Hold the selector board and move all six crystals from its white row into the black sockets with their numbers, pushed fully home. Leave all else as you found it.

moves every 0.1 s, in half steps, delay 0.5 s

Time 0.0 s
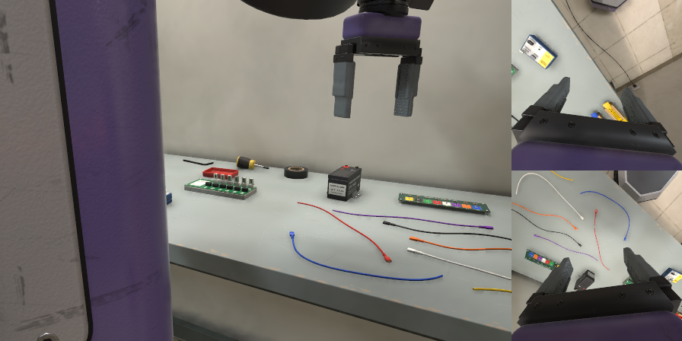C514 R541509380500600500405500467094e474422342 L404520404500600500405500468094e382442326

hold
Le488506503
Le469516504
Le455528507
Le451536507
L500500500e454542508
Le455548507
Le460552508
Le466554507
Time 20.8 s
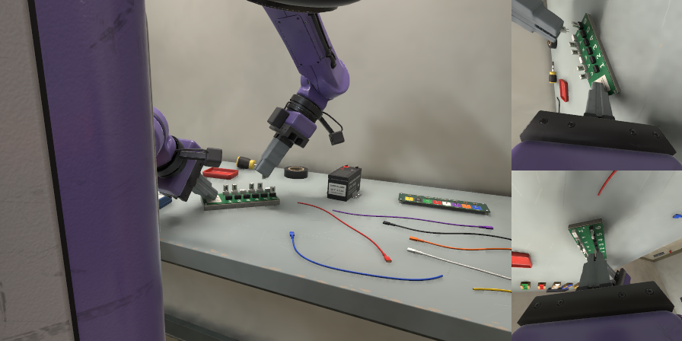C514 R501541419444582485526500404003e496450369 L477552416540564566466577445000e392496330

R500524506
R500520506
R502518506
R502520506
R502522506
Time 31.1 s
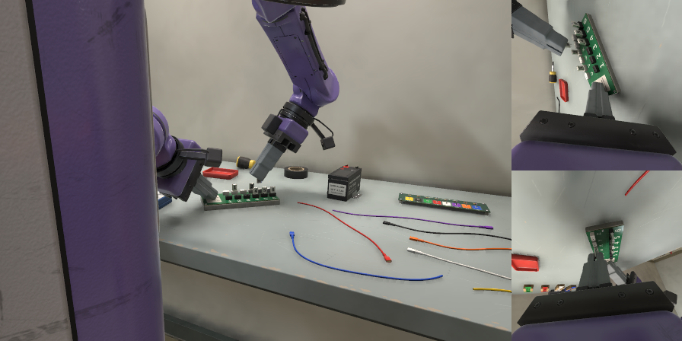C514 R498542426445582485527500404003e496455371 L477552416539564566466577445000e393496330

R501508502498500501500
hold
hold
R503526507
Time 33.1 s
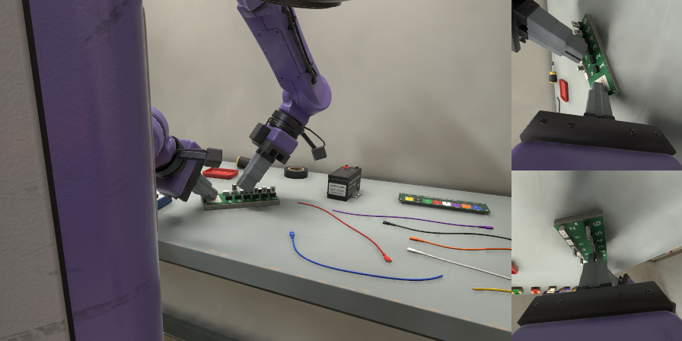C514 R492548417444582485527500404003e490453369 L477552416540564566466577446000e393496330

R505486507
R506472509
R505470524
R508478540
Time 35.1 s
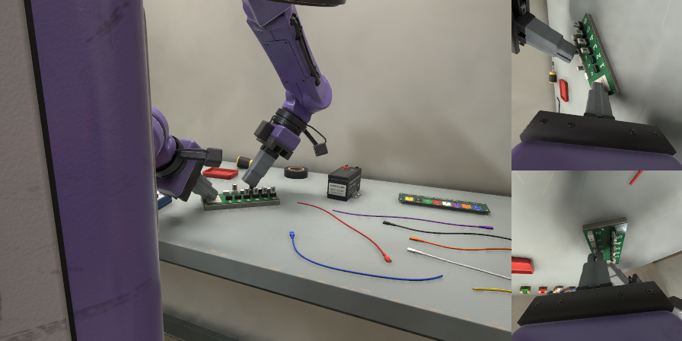C514 R495548426445582485527500404003e495459371 L477552416540564566466577445000e392496330

R501490508
R501476508
R499464503
R488458486
R476458467
R467472455e464436469
R468492457497500499500
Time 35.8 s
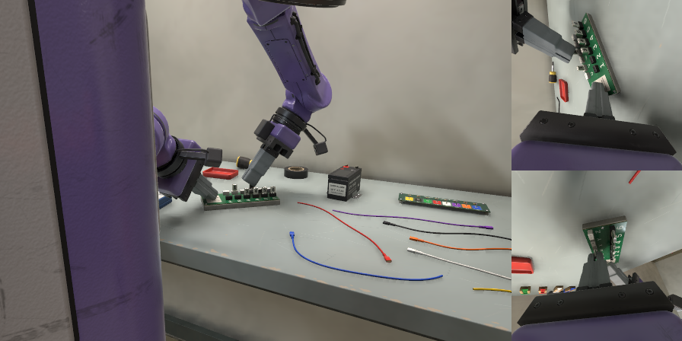C514 R495546426444582484527500404003e494457371 L477552416540564566466577445000e392496330

R480504471
R492508490
hold
hold
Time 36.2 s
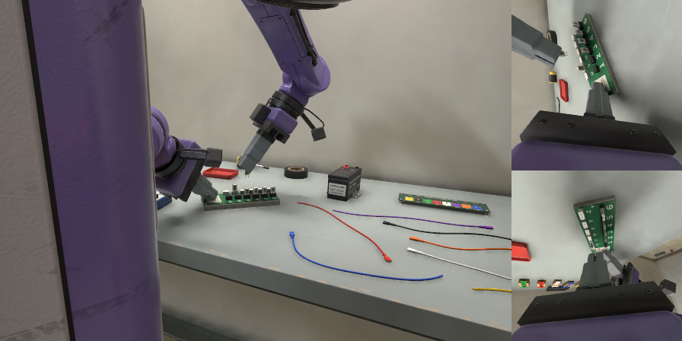C514 R491538420445582485526501403003e489448367 L477552416540564566466577445000e393496330

hold
R500528506
R500548506
R502554506
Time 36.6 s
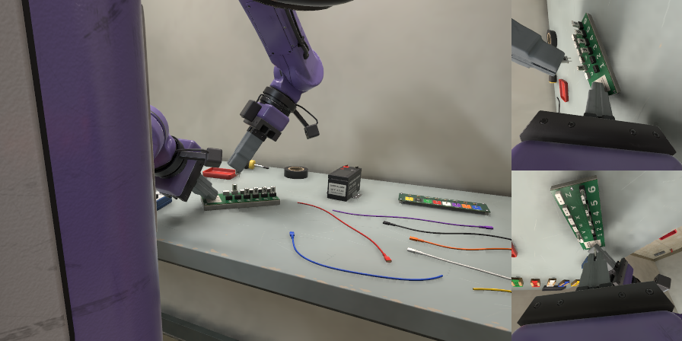C514 R488538416445582485526500404003e487444365 L477552416540564566466577445000e392496330

R502544506
R502530506
R502522506
R501518508
R502520506
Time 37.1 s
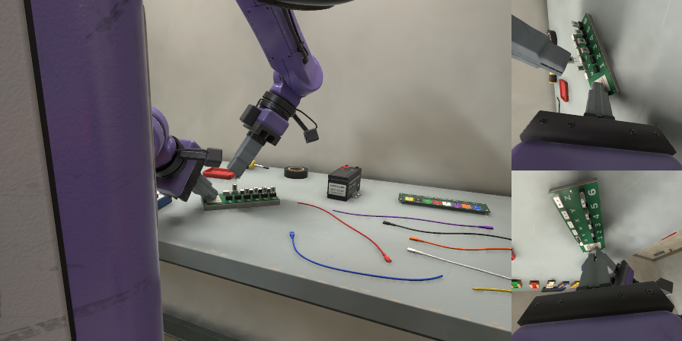C514 R488542416445582484527499404003e487448367 L477552416540564566466577445000e392496330

R500522506
R500524506500500500500
R500522506
hold
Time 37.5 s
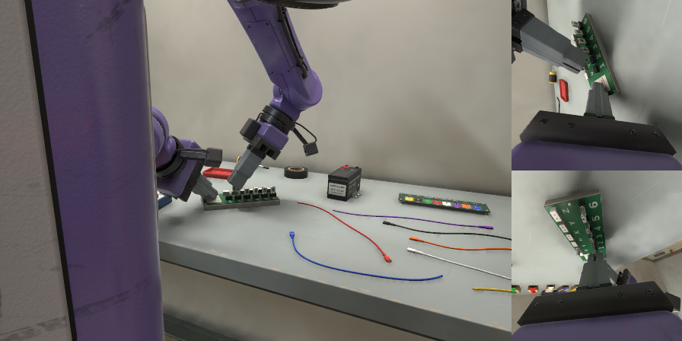C514 R488547416445582485526500404003e487450368 L477552416540564566466577445000e392496330

hold
R500512506
R500508506500500500512
hold
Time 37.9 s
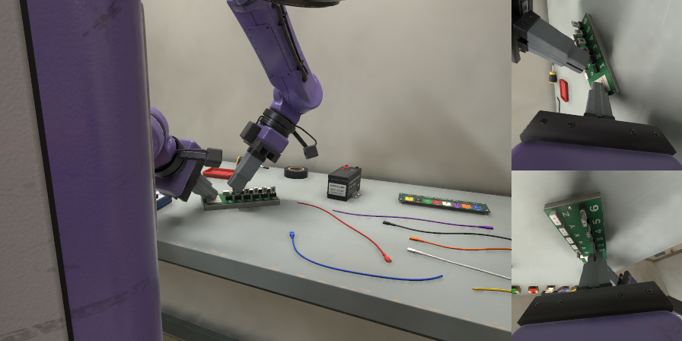C514 R488548416445582485526500403003e488451368 L477552416540564566466577445000e393496330

hold
hold
R502502506
R503488507
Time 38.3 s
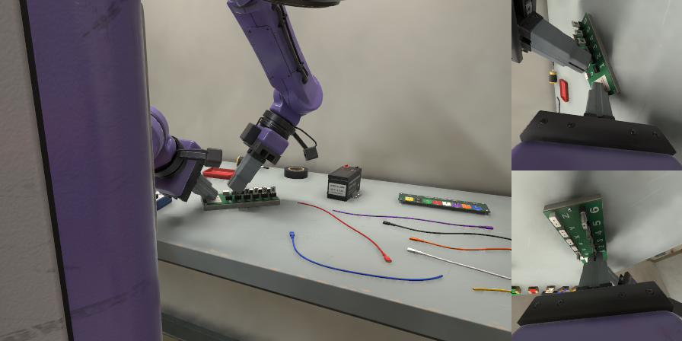C514 R488549416445582485526500403015e488451368 L477552416540564566466577445000e392496330

R502474510
R497470520
R495478535
R492496544
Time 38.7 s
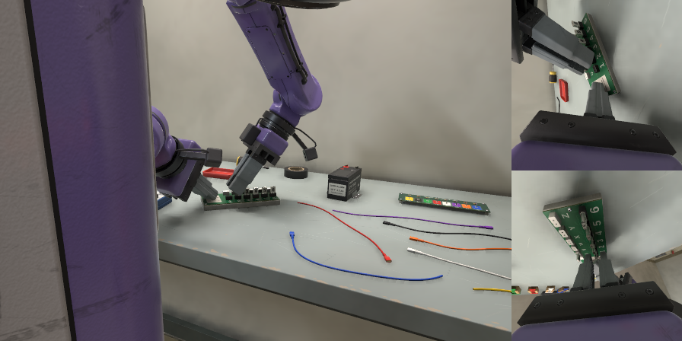C514 R488548416445582486526501403015e487451368 L477552416540564566466577445000e392496330

R493512546
R495526535498500501500
R497534520
R500532511
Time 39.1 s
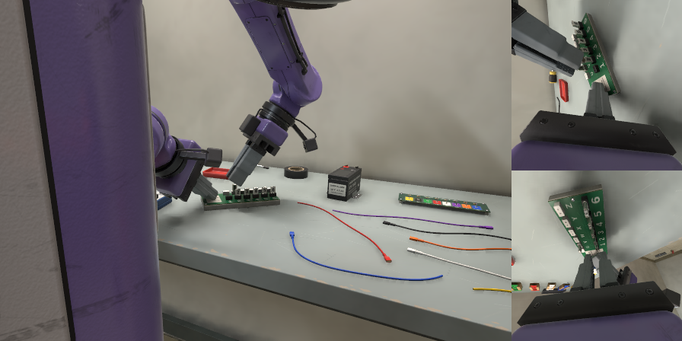C514 R487543418445582486526501403015e487449367 L477552416540564566466577445000e392496330

R502526506
hold
hold
hold
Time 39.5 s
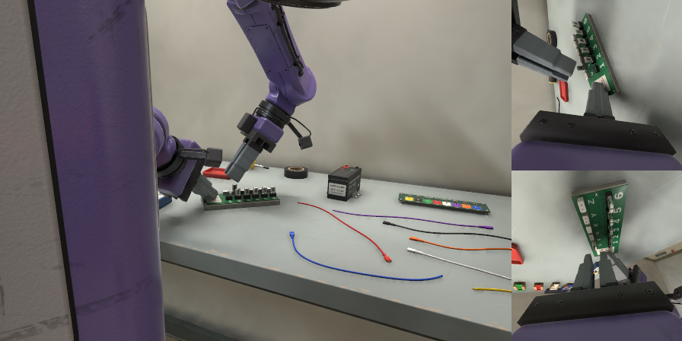C514 R486546423445582485526500404015e489454369 L477552416540564566466577445000e392496330

R500506506500500500485
hold
hold
hold
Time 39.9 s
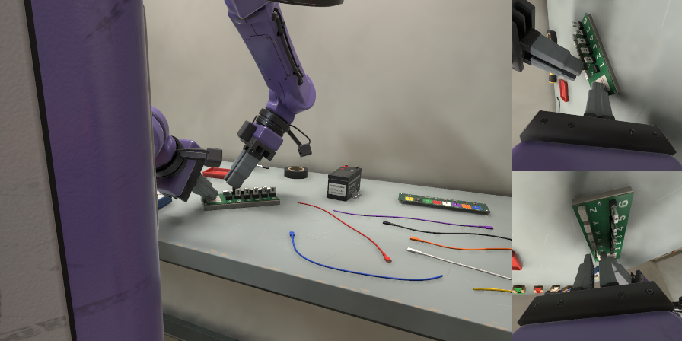C514 R486548423445582485526500404015e489456370 L477552416540564566466577445000e392496330

hold
hold
R500498506
R500488506
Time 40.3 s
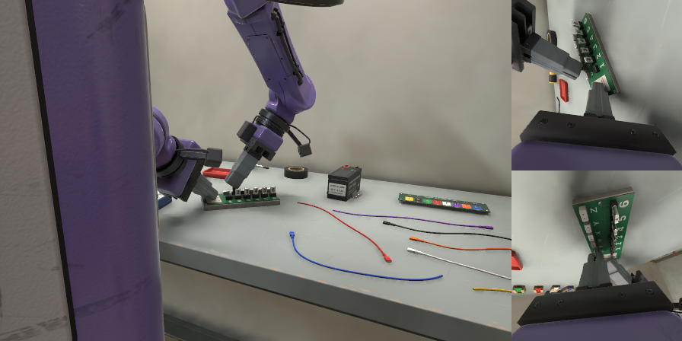C514 R486548423445582485526501404003e489456370 L477552416540564566466577445000e392496330

R501474508
R500464504
R497462488498500501500
R492462471
R491476461
R491492463
R495504478
